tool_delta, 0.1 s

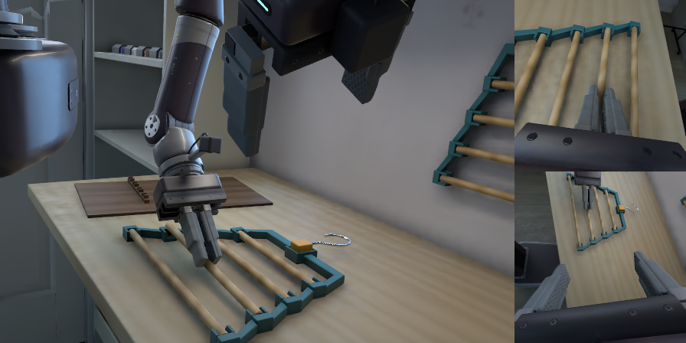R 37 35 371, -2 73 68, 82 -38 43, 94. L -51 283 668, 37 67 -64, -87 0 -50, 11. Base. Camera 315, 2 23 97, 100 -7 0

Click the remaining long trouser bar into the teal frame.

R500500500 L494500506500503500489 B500500500
